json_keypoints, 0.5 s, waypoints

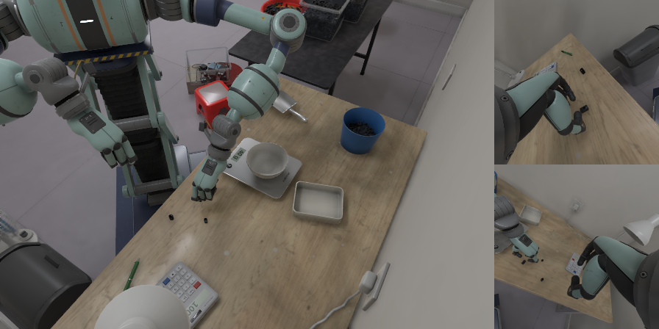R 517 54 284, 0 0 -100, 76 65 0, 14, tips 17 26 106, 17 68 108, 6 43 74, -10 40 66. L 479 226 25, 0 0 -100, -73 69 -1, 14, tips 17 -26 107, 17 -68 107, 6 -43 74, -10 -40 66. Camera 1041 231 866, -60 13 -79, 22 97 -1
{"right": {"points": [518.0, 54.0, 404.0, 504.5, 43.3, 284.1, 530.4, 65.2, 284.0], "thumb": [17.1, 26.5, 106.4], "index": [17.3, 67.6, 107.9], "middle": [6.2, 43.2, 73.9], "ring": [-9.9, 40.3, 65.6]}, "left": {"points": [478.1, 226.9, 145.1, 466.2, 238.2, 25.0, 491.1, 214.7, 25.2], "thumb": [17.1, -26.4, 106.7], "index": [17.1, -67.9, 107.5], "middle": [6.3, -43.5, 74.2], "ring": [-10.0, -40.5, 66.2]}}

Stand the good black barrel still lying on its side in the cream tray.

{"right": {"points": [516.9, 54.5, 404.6, 504.3, 42.8, 284.6, 530.2, 64.7, 284.6], "thumb": [17.1, 25.6, 106.4], "index": [16.9, 67.8, 107.8], "middle": [6.2, 43.3, 73.8], "ring": [-9.9, 40.3, 65.7]}, "left": {"points": [473.5, 227.0, 139.7, 461.7, 238.7, 19.6, 486.2, 214.6, 19.8], "thumb": [17.0, -25.9, 106.5], "index": [17.1, -67.2, 107.6], "middle": [6.4, -43.2, 74.5], "ring": [-9.9, -40.4, 65.4]}}
